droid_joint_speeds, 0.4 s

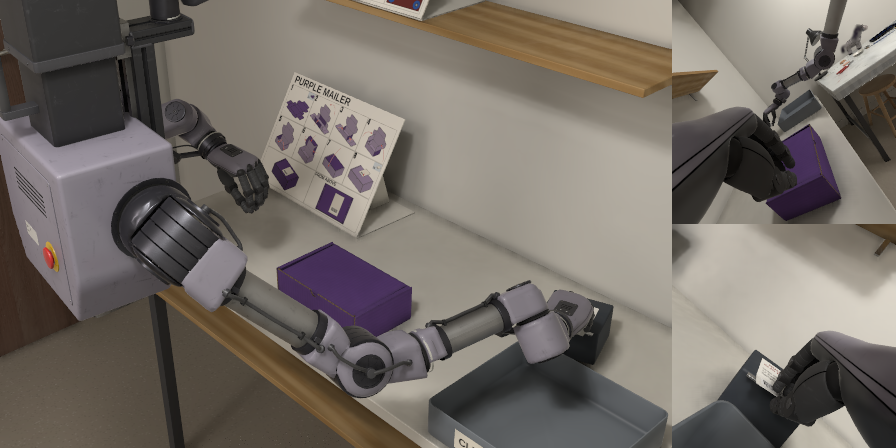R joints 37 20 60 66 -44 -54, 734 -349 847, 50 23 -84, 76 35 55, 6, tips 15 36 125, 21 56 126, 5 58 125, -11 54 122, -29 52 110. L joints 2 57 126 105 -65 -46, 410 242 954, 11 -39 -91, -24 88 -40, 3, tips 15 -38 124, 21 -56 125, 5 -56 126, -12 -56 122, -30 -57 109. Torso joints 561. Base. Camera -406 -1243 1872, 50 71 -50, 81 -58 -2

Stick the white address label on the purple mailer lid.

[0.00, 0.00, 0.01, 0.00, 0.00, 0.00, 1.00, 0.002, 0.026, -0.010, -0.003, -0.014, -0.004, 0.000, -0.005, -0.003, -0.002, -0.002, -0.001, 0.000, 0.000, 0.000, 0.00, 0.00, 0.00, 0.00, 0.00, 0.00, 0.97, 0.000, 0.000, 0.000, 0.000, 0.000, 0.000, 0.000, 0.000, 0.000, 0.000, 0.000, 0.000, 0.000, 0.000, 0.000, 0.000, 0.000, 0.000, 0.000]
